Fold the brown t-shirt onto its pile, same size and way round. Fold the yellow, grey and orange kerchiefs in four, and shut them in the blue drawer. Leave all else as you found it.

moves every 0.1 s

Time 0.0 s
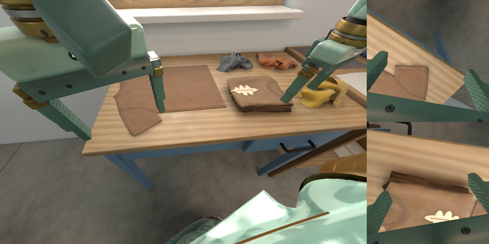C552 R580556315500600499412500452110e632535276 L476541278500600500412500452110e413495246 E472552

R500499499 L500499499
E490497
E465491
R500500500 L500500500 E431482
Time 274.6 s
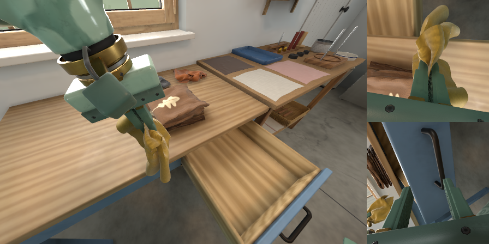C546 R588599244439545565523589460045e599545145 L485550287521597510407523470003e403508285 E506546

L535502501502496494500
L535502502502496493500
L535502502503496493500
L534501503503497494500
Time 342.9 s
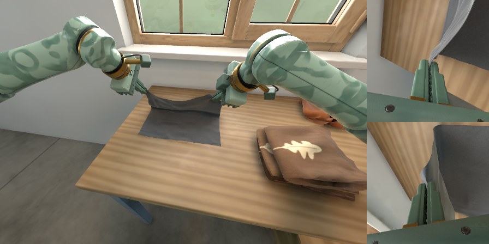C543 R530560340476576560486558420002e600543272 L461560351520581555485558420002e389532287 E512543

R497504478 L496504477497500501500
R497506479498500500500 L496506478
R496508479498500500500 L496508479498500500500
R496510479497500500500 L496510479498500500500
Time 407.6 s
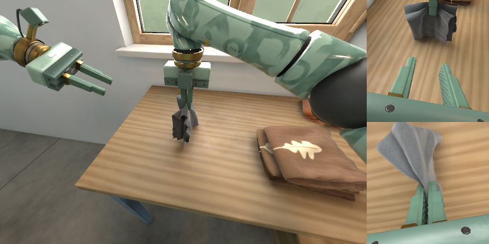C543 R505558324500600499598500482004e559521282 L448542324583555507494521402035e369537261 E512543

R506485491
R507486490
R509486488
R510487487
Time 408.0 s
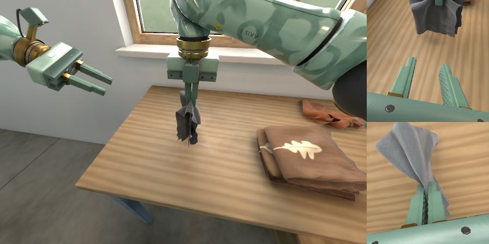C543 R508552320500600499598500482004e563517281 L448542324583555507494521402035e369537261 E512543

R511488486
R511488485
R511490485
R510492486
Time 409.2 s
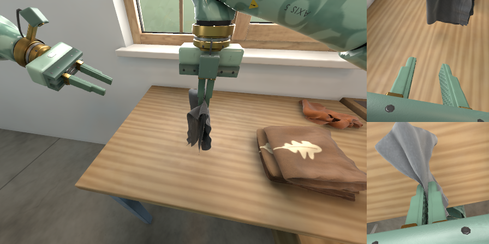C543 R515546311500600499598500482004e574511277 L448542324583555507494521402035e369537261 E512543

hold
hold
B499500499
B492501490
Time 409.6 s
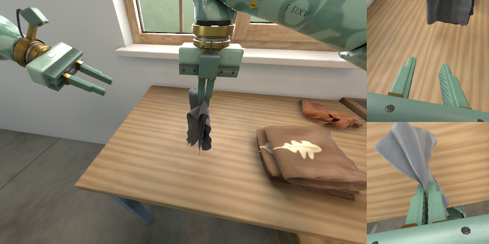C543 R515546311500600499598500482004e574511277 L448542324583555507494521402035e369537261 E512543

B478504473
R500498498501500500500 B463507455
B453510441
B449512434
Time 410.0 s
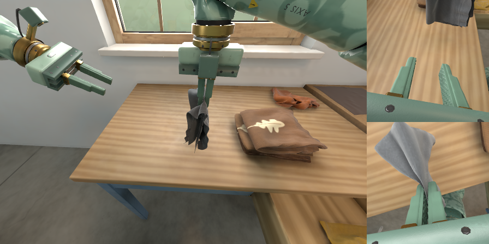C543 R514546311500600500598500482004e572511282 L448542324583555507494521402035e368537261 E512543

B451510439
R500500500 B459508450
B472505467
B488501486
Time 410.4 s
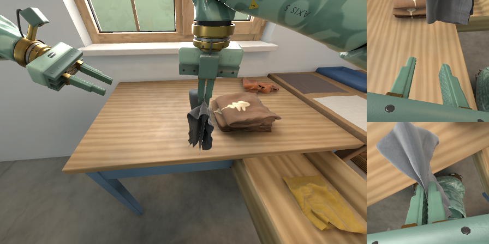C543 R514546312500600500598500482004e574511278 L448541324583555507494521402035e369537262 E512543

hold
hold
hold
hold
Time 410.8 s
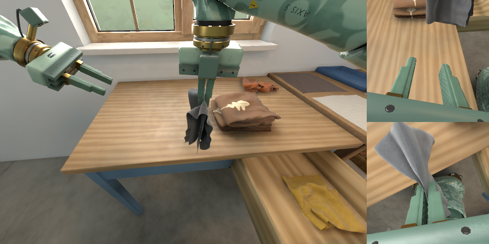C543 R514546311500600500598500482004e574511278 L448542324583555507494521402035e369537262 E512543

hold
hold
hold
hold
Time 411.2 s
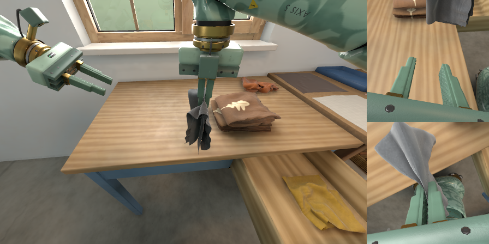C543 R514546311500600500598500482004e574511277 L448542324583555507494521402035e369537262 E512543

hold
E488501
E461505
E427511
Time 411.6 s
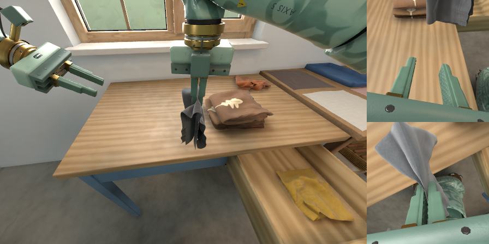C543 R508546312500600500599500490004e569511283 L440541319582555513502521402035e367537251 E507544

E398516
E384518
E391517
E418512
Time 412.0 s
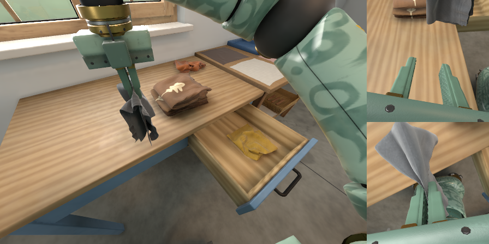C548 R469544307500600500594500535004e537509308 L405540284568555548545521413035e369535190 E481548

hold
hold
hold
hold
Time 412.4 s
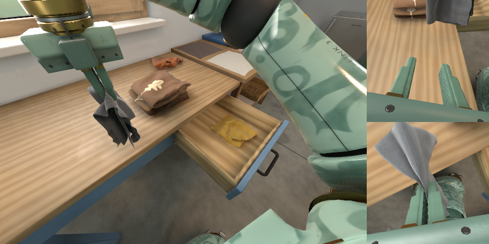C548 R460544303500600500589500545004e527509312 L399539272562555556554521419035e374535175 E474549

hold
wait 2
R503499497
R505500494499499501500
R508500491499498502500
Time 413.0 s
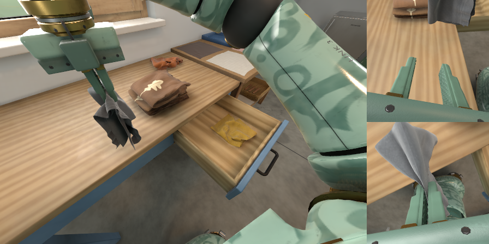C548 R461544302500600499589501545004e528509312 L399539272562555556554521419035e374535175 E474549

R511500488498497503500
R514501486498496503500
R515502485497496503500
R515503485497496503500
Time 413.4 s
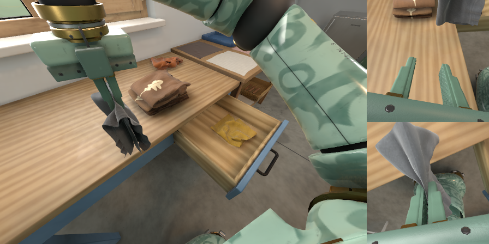C548 R466545296495600496586507550004e534511315 L399539272562555556554521419035e374535175 E474549

R515503485497496503500
R516503486497496504500
R516504487497496504500
R515504488497496503500
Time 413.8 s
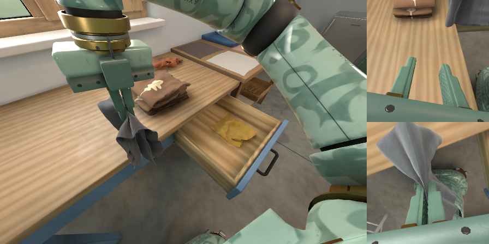C548 R472546291490599492583513554004e541515319 L399539272562555556554521419035e374535175 E474549

R514504488497496503500
R514505489497496503500
R514506490497496503500
R513506491497497503500
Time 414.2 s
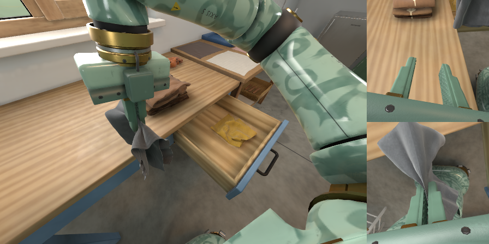C548 R478549286485598487578519559004e546519321 L399539272562555556554521419035e374535175 E474549

R513506491497498504500
R514508492497498504500
R515509492497498504500
R516511493497498503500
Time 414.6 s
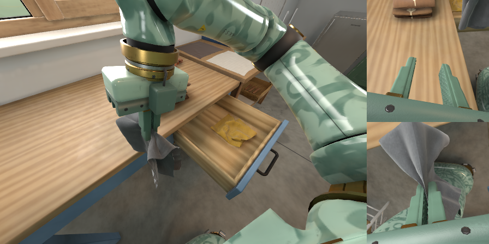C548 R483552283480597483576526560004e552525323 L399539272562555556554521419035e374535175 E474549

R516511493497499503500
R516513495497499504500
R516513495497498504500
R515514496497498504500
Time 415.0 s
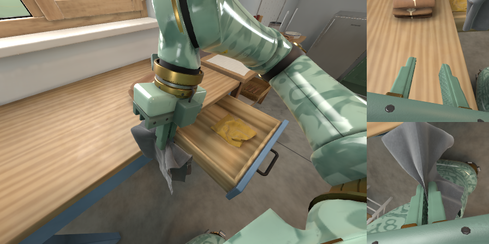C548 R491558281475594478573533560004e561533324 L399539272562555556554521419035e374535175 E474549

R515514497497499504500
R515515499497499503500
R514515499497498503500
R512515500497498504500
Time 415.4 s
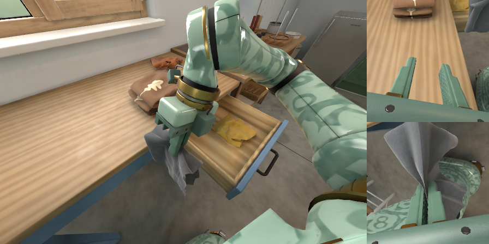C548 R496564280471592474570538560004e570543323 L399539272562555556554521419035e374535175 E474549

R511514502497499504500
R511513503497499503500
R510513504497499503500
R509514505497500504500
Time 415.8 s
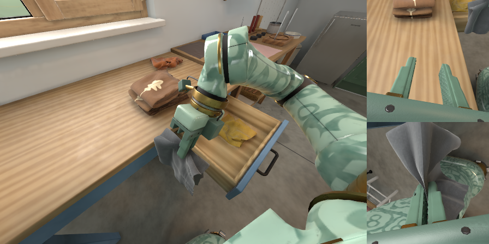C548 R500570282467590470567545560004e579551320 L399539272562555556554521419035e374535175 E474549

R509515505497500504500
R509515506497500504500
R509515506497500503500
R509516506497500503500
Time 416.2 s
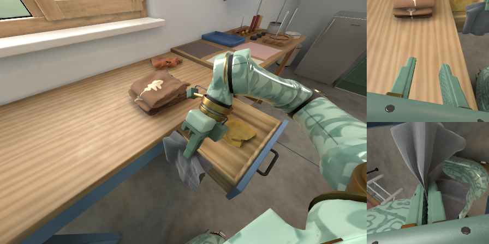C548 R504577284462586466564551558004e589559315 L399539272562555556554521419035e374535175 E474549

R509515507497500504500
R510514507497500504500e521514483
R510514507497500503500
R510513508497501503500
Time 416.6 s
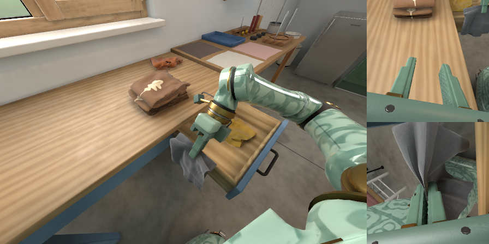C548 R509584288458582462561557555004e598564309 L399539272562555556554521419035e374535175 E474549

R511511509497501504500
R512509509497500503500
R512508510498500502500
R512507512499500502500
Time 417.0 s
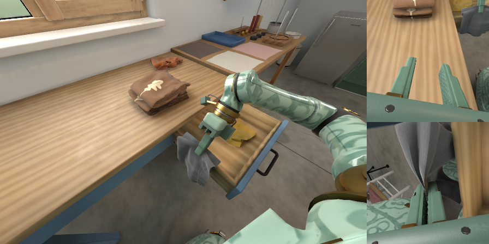C548 R514588292454579459559561553004e606565302 L399539272562555556554521419035e374535175 E474549

R514507512499500502500
R515506512
R514505512499500501500
R513507512499500501500
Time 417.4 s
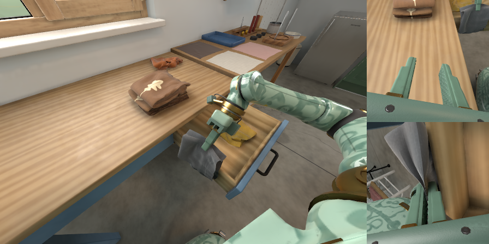C548 R520591297453577458558563552004e612562298 L399539272562555556554521419035e374535175 E474549

R512508511499500501500
R511510509499500501500
R510513508
R508516507
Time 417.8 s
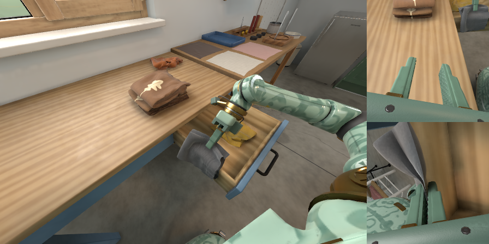C548 R524595301452576457557565551004e615561295 L399539272562555556554521419035e374535175 E474549

R507517507
R507518506
R508518506
R509517507
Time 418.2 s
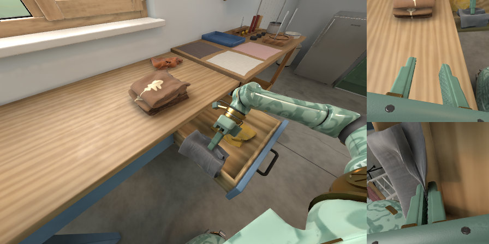C548 R527603304452576457557564551004e616563293 L399539272562555556554521419035e374535175 E474549

R509516508
R510514508
R510512509500500500500
R510510509
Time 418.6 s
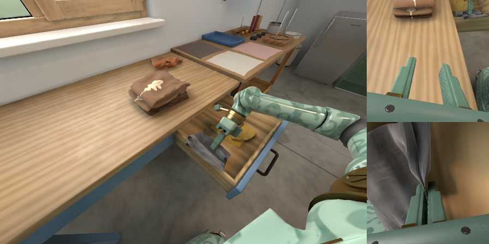C548 R531609308452576457557564551004e617563292 L399539272562555556554521419035e374535175 E474549

R509508508
R506505505
hold
hold
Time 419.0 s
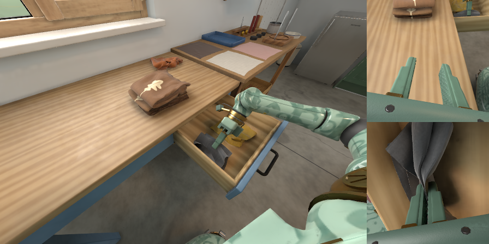C548 R533611310452577457557564551004e617564291 L399539272562555556554521419035e374535175 E474549

hold
R501499500
R502501501
R504502502
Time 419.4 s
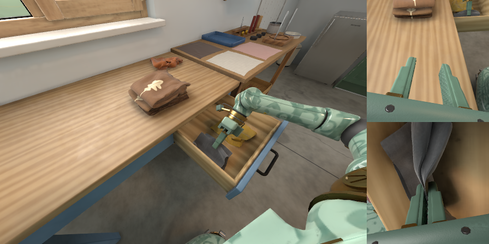C548 R534611310452577457557564551004e617563291 L399539272562555556554521419035e374535175 E474549

R503502502
hold
hold
hold
R501500501
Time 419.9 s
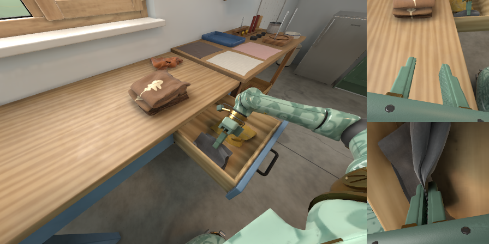C548 R534612311452577457557564551004e618563291 L399539272562555556554521419035e374535175 E474549

R503500502
R505501504
R507502506
R508503507
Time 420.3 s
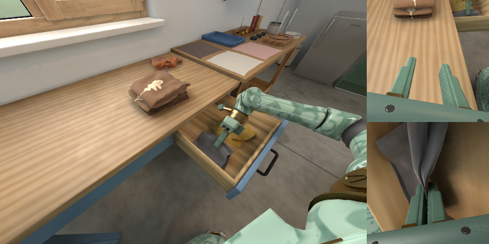C548 R537613313452577457557564551004e618563291 L399539272562555556554521419035e374535175 E474549

R509503508
R508503507500501500500
R507503507
R506502505
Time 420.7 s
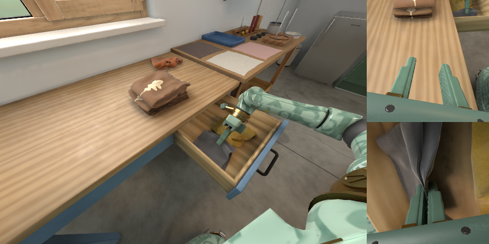C548 R540614316452577457557564551004e618563291 L399539272562555556554521419035e374535175 E474549

R504501503
R502501501
hold
hold
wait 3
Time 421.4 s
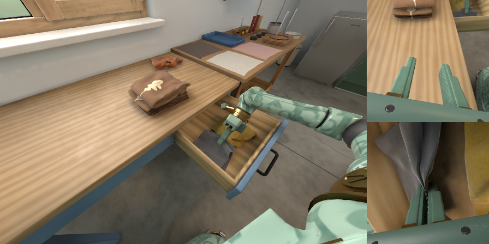C548 R541615317452577457557564551004e618563291 L399539272562555556554521419035e374535175 E474549

R500499500500500500521
hold
hold
hold
R502499500
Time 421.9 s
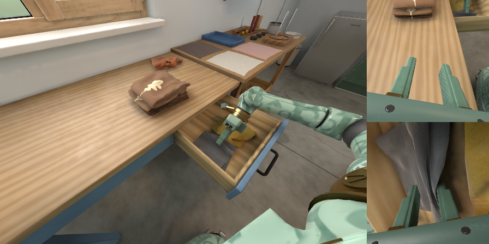C548 R541615317452577457557564551025e618563291 L399539272562555556554521419035e374535175 E474549

R504497502
R506494505
R508492508
R510490509500500501506
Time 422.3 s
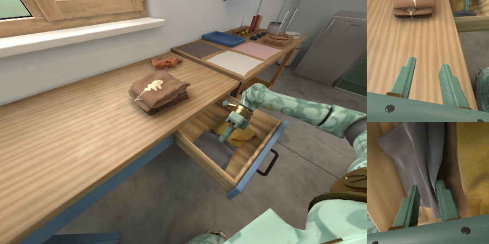C548 R543612319452576457557564551025e619561291 L399539272562555556554521419035e374535175 E474549

R512488510
R513486511
R513484511
R513483510
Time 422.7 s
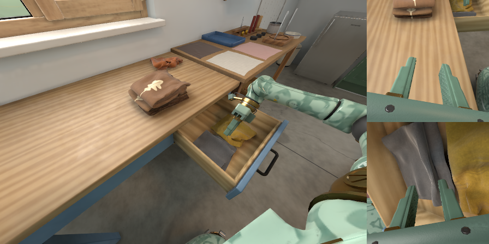C548 R549606324451576457557565551031e620558291 L399539272562555556554521419035e374535175 E474549

R512482509500499499500
R509482507500500499500
R505482505501501498500
R503481503502502497500
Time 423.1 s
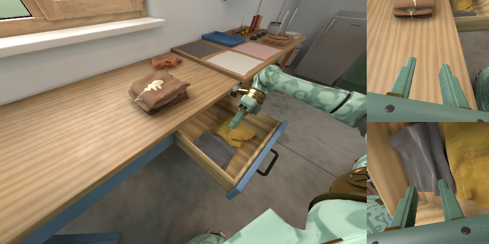C548 R552599327452577458558564551031e620554292 L399539272562555556554521419035e374535175 E474549

R502480501503503496500
R502480501503504495500
R502479501503504495500
R502479501503504495500
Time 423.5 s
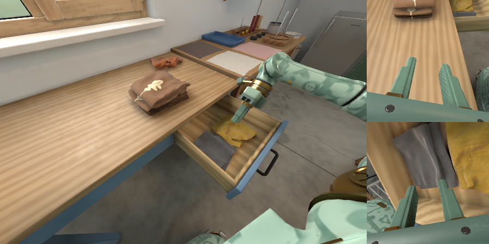C548 R552591327455582464565557550031e622548291 L399539272562555556554521419035e374535175 E474549

R502478501503504495500
R502479501502503495503
R502480500502503496500
R501484500502502497500
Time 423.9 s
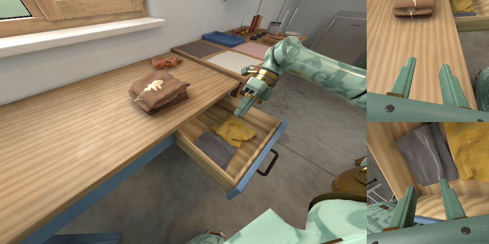C548 R553581328460586470572550548034e622545291 L399539272562555556554521419035e374535175 E474549

R501488500502502497500
R500493500
hold
hold
hold
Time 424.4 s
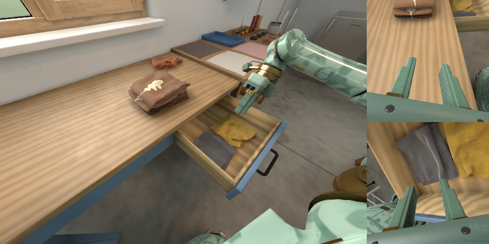C548 R553579328461588471573548548034e622544292 L399539272562555556554521419035e374535175 E474549

R501501502502500500500
R501503505504500500500
R501506508508500500500
R501508511510500500500
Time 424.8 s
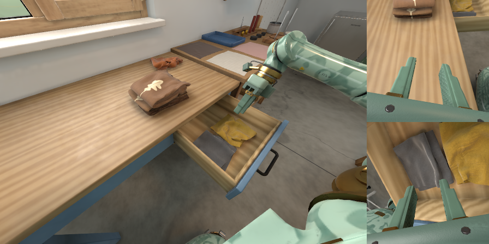C548 R553581331461590478573544552034e623544291 L399539272562555556554521419035e374535175 E474549

R501510514513500500500
R501512515514500500500
R501514515515500499500
R501514515515500499500
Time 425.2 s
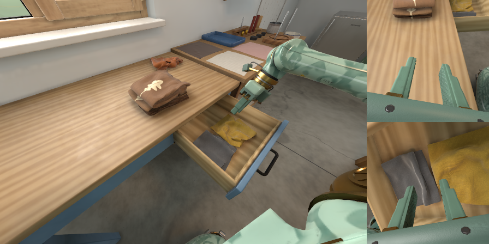C548 R554586336462592494573534559034e625540288 L399539272562555556554521419035e374535175 E474549

R501515515515500500500
R500515514515500500500
R500515513513501500500
R500515513511501499500
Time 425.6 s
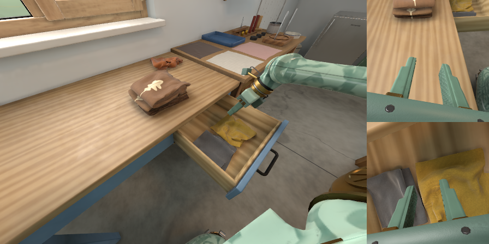C548 R554593343463592515573519565034e626535286 L399539272562555556554521419035e374535175 E474549

R500517512510501499500
R500518512509501499500
R500518511509501499500
R499518511509501499500
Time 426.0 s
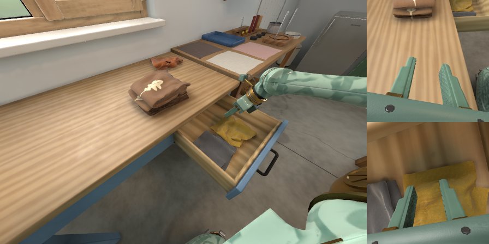C548 R554601348465590527574509567034e626537286 L399539272562555556554521419035e374535175 E474549

R499518509509500499500
R500516508508500499500
R500512505506500499500
R499507504504501499500
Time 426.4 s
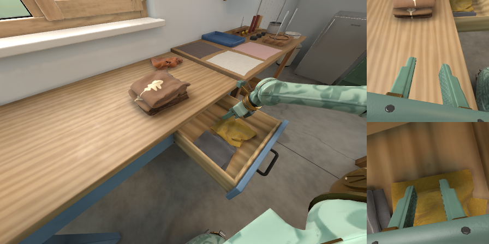C548 R554607351466587535574501567034e626540287 L399539272562555556554521419035e374535175 E474549

R500503502
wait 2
R500500499
hold
R500502501
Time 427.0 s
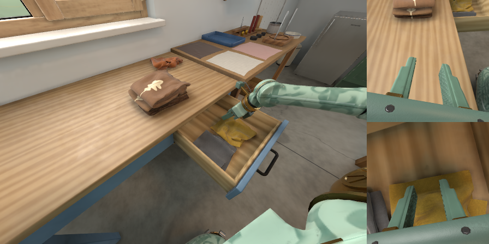C548 R554608352467587536574500567034e625541287 L399539272562555556554521419035e374535175 E474549

R501505503
R502509504
R503511505501500500500
R503512505
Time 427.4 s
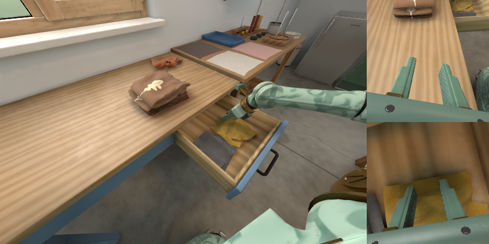C548 R554611353467587537574500567034e625544288 L399539272562555556554521419035e374535175 E474549

R502512505
R501510505
R501506504
R501503502
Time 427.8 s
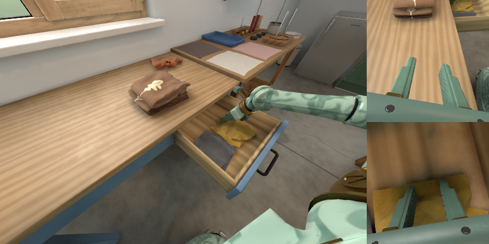C548 R555615356467587537574500567034e624548288 L399539272562555556554521419035e374535175 E474549

hold
hold
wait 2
R500500500
R500501500
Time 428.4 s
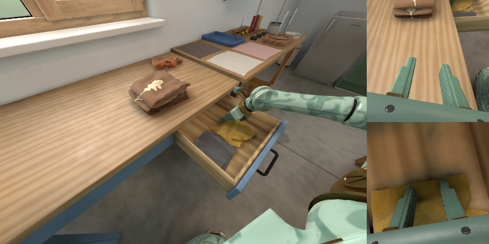C548 R555616356467587537574500567034e624549288 L399539272562555556554521419035e374535175 E474549

R500501501
R499501501
R499501500
R499502500
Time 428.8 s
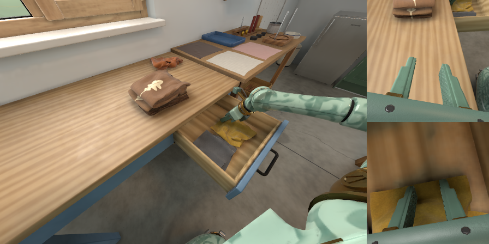C548 R555617356467587537574500567034e624550289 L399539272562555556554521419035e374535175 E474549

hold
R500501501
R500501501
R499501500
